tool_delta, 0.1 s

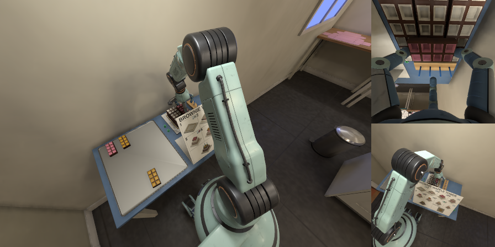R -1 598 595, 19 97 14, -16 -12 98, 92, tips 0 -57 146, 46 27 147, -44 25 147. Base. Camera 700, 0 80 60, 100 0 0

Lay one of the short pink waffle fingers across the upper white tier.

R500500500500500500497t500502500i498498500m500500500 B500500500
